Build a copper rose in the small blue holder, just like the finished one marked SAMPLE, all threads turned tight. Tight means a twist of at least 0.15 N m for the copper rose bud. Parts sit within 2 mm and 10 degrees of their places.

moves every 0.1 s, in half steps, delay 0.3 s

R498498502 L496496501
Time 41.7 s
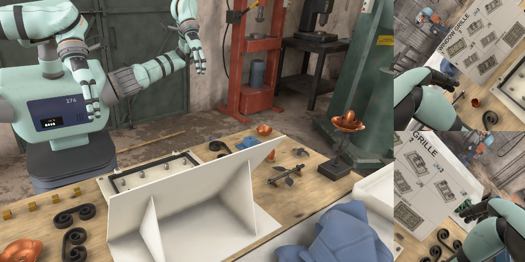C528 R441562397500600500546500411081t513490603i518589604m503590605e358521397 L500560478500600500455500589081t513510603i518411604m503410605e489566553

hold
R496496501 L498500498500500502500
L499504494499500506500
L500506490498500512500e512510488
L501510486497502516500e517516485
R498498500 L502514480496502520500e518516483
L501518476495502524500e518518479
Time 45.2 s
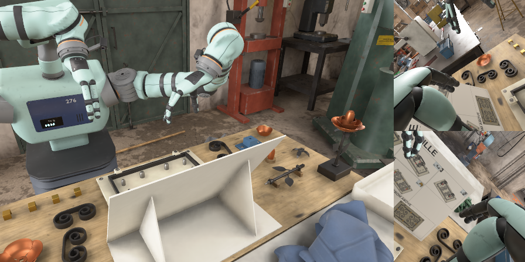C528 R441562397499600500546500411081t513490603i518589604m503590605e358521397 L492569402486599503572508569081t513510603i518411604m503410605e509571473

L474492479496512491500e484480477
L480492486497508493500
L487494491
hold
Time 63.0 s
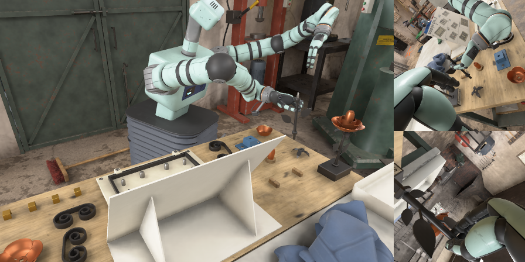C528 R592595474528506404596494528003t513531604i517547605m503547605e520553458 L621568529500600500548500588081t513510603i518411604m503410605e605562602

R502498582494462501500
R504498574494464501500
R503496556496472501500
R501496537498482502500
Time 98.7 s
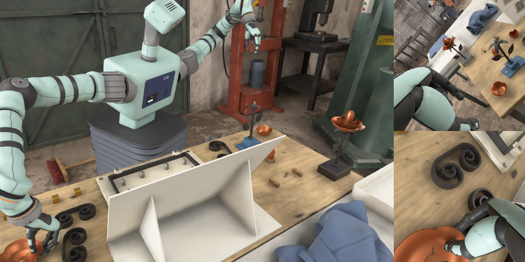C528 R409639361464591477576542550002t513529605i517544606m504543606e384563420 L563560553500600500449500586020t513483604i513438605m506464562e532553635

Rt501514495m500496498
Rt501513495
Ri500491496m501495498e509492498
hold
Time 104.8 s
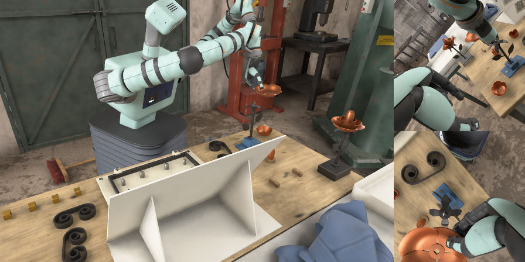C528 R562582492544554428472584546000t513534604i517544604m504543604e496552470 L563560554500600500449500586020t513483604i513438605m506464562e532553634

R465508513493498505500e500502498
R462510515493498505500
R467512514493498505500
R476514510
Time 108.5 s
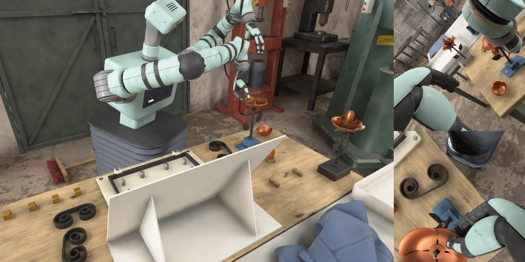C528 R552595496543550425467586538000t513533604i517544605m504543604e496555467 L563560554500600500449500586081t513511603i518411604m503411605e532553635

Rt500493500i500508500m500508501
Rm500508501
Rt499495500i501506501
Rm499503501
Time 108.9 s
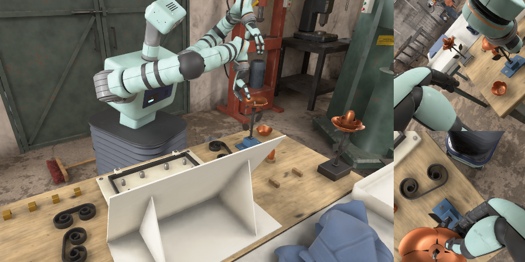C528 R552595496543550425467586538003t513531605i517547605m504546604e496555467 L563560554500600500449500586081t513511603i518411604m503411605e532553635

hold
Rt500499500m499501500
R496496499
hold
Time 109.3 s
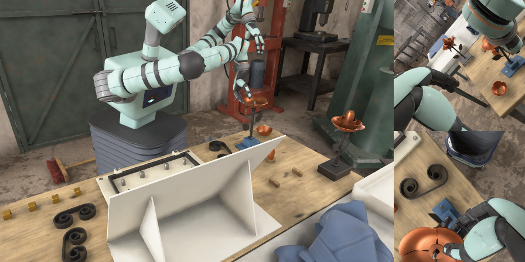C528 R552595496543550425467586538017t513525605i518554606m504554605e496555467 L563560554500600500449500586081t513511603i518411604m503411605e532553635

R496496501
hold
R493494505 L499506494t500497501i500503501m500502500
R490488510 L503522482
R484482517 L508542467500496498500i500502501
R479476524502504498500 L512564451500494498500m500501500
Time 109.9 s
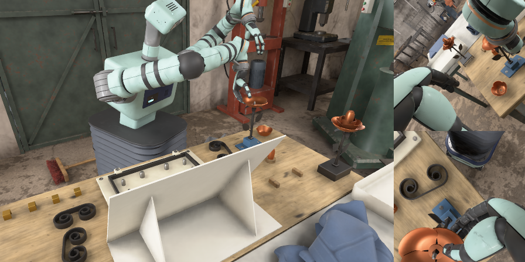C528 R552594497543550425467586538018t513524604i518554606m503554605e496555467 L564560554500600500449500586081t513511603i518411604m503411605e532553635

R470468517505510495500 L515582442500494500500
R462460499510520492500 L519592436500494500500
R454450475516534489500 L518596430498492500500
R446442453523544484500 L518596428498492498500e554520453
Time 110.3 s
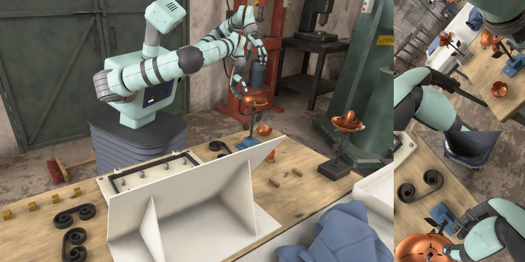C528 R548590501542550424469586540018t513524604i518554606m503554605e496551469 L567573545500600500447500585081t513508604i518413605m503413605e535553633

R441438438526552481500 L518596430498494498500e556526444
R438436431526556481500 L518596430498494498500e557536440
R438436431528556481500 L517594434498492498500e553542435
R438436431528556481500 L516590438498492498500
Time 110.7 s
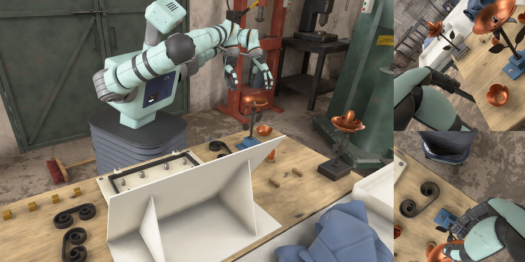C528 R538580494527557423491582557018t513524604i518554606m503555605e488541460 L572595530499600500442499582081t513508604i518413605m503413605e546557624

R437440429526556481500 L514574448498494498500
R433448426527558479500 L509552463
R429460423529558479500 L504530478500498498500
R426474420528556481500
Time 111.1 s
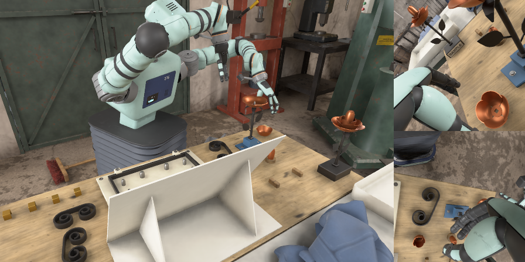C528 R524567479506571429530566569018t513524604i518554606m503555605e471531442 L576616516499600500438499579081t513508604i518413605m503413605e558565611

R425486416526556481500
R425492414526556481500
R425496416528556481500 L498498500
R423496416528556481500
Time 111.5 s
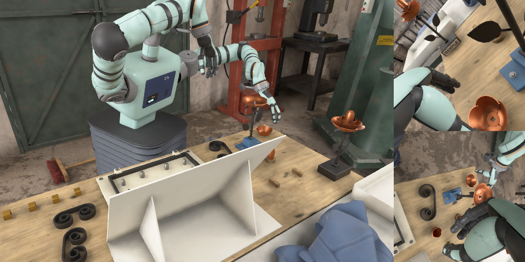C528 R508560462492584447568544559018t513524604i518554606m503555605e447529426 L577622512500600500437500578081t513508604i518413605m503413605e561570605

R423496414526556481500
R423496414527556479500
R424496418526554481500
R427496425524552482500
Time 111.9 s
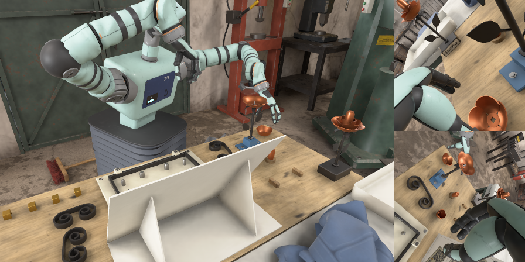C528 R492560444488595471593521532018t513524604i518554606m503555605e419538416 L577622512500600500437500578081t513508604i518413605m503413605e561570605

R439496437519544485500
R456498455514530491500
R473498472507518493500
R490496490502508498500
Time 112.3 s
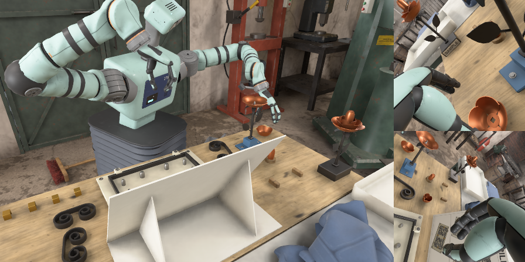C528 R477560427497600494600503495018t513524604i518554606m503555605e394551417 L577622512500600500437500578081t513508604i518413605m503413605e561570605

R498496500
hold
hold
hold
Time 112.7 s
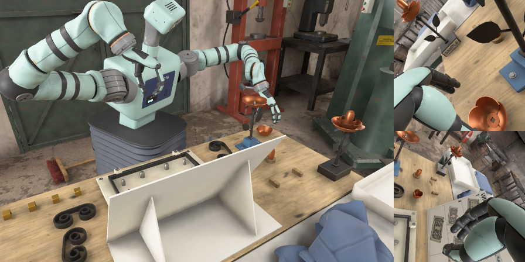C528 R472560422500600500599500483018t513524604i518554606m503555605e387555420 L577622512500600500437500578081t513508604i518413605m503413605e561570605

hold
R499496504
hold
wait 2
L500498502500510500500
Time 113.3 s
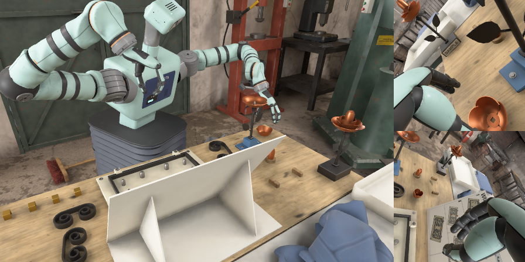C528 R472560422500600500599500483018t513524604i518554606m503555605e387555420 L577622512500600500437500578081t513508604i518413605m503413605e561570605

L500500502500522500500
L498502502498534500500
L497506504498546502500
L499510504500550502500
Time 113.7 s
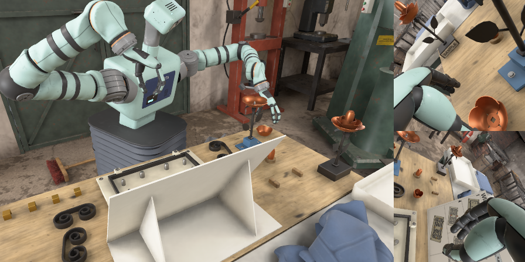C528 R472560422500600500599500483018t513524604i518554606m503555605e387555420 L577622512500600501442500581081t513508604i518413605m503413605e561571605

L499516504500546500500
L497528504500534500500
L498538502500520500500
L498540502500510500500
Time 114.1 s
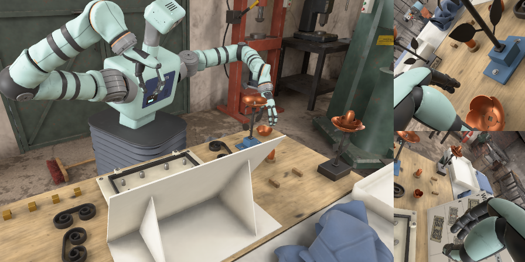C528 R472560422500600500599500483018t513524604i518554606m503555605e387555420 L577624512500600500472500596081t513508604i518413605m503413605e560572607

L500536502
L500526502
L498518502
hold
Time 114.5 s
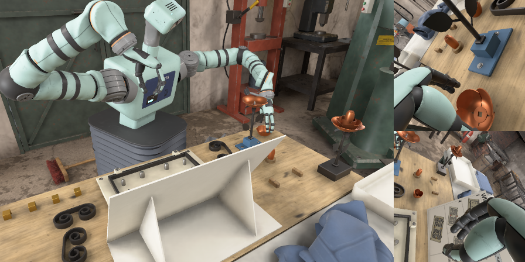C528 R472560422500600500599500483018t513524604i518554606m503555605e387555420 L577633512500600500486500599081t513508604i518413605m503413605e561577607

hold
hold
hold
hold
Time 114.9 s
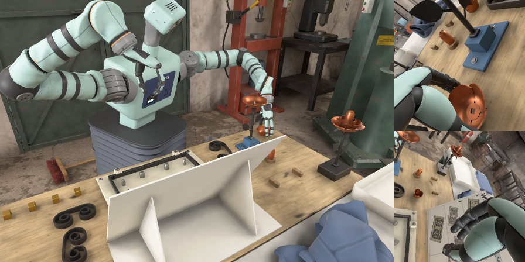C528 R472560422500600500599500483018t513524604i518554606m503555605e387555420 L577637512500600500486500599081t513508604i518413605m503413605e561579607

L500498500
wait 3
Lt500494500i500504500m500506500
hold
Lt500495500i500504500
Lt500496500i500504500m500506500
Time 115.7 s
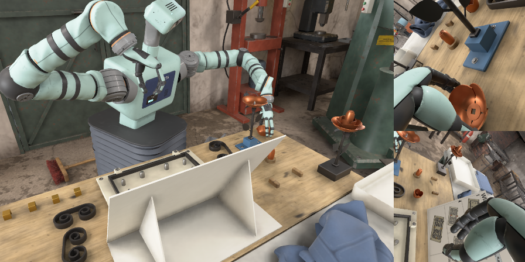C528 R472560422500600500599500483018t513524604i518554606m503555605e387555420 L577637512500600500486500599081t513508604i518414605m503413605e561579606

Lt500495500i500505500m500505500
Lt500495500i500505500m500505500
Lt500495500i500504500m500505500
Lt499500500i500499500m500505500
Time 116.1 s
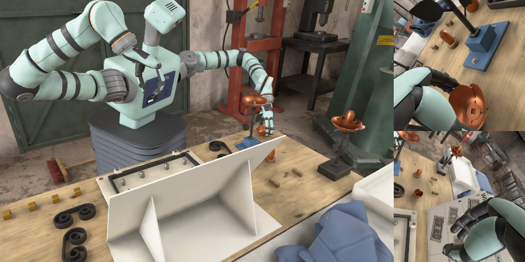C528 R472560422500600500599500483018t513524604i518554606m503555605e387555420 L577637512500600500486500599068t513501604i518420605m503421605e561579606

Lt500497500i500501500m500501500
Lt500492500i500504500m500501500
Lt501487500i500507500m500502500
Lt500487500i500507500m500504500
Lt500487500i500509501m500506500
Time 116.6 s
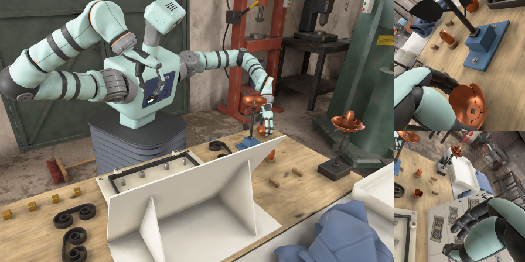C528 R472560422500600500599500483018t513524604i518554606m503555605e387555420 L577637512500600500486500599063t513499604i518422605m503424605e561579606

hold
hold
L498484502i499508500
L498470502
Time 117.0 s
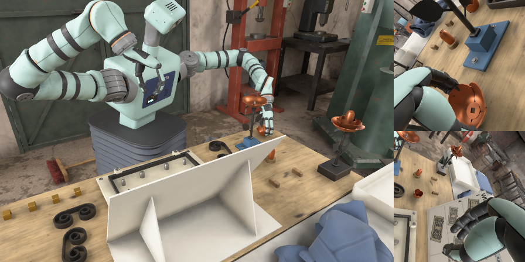C528 R472560422500600500599500483018t513524604i518554606m503555605e387555420 L577637512500600500486500599059t513496604i518424605m503424605e561579606

L498452502500498500500
L498434500500494500500
L498414500500482500500
L498400502500470500500
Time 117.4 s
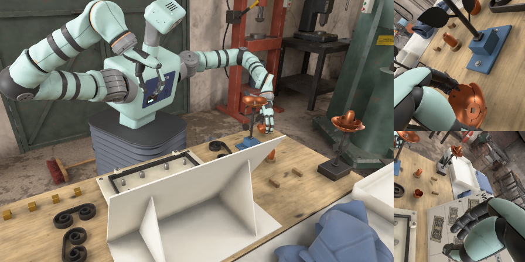C528 R472560422500600500599500483018t513524604i518554606m503555605e387555420 L577633512500600500485500599059t513496604i518424605m503425605e561578607

L498390502500460500500
L500382500500454500500
L500378500500450500500e494442480
L496378499500450500500
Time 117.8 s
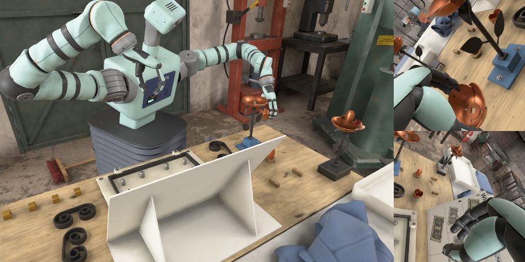C528 R472560422500600500599500483018t513524604i518554606m503555605e387555420 L577613512500600500468500595059t513496604i518424605m503425605e560570608

L491384494500450498500
L484398487500450498500
L467426469500450500500
L448458451500450500500
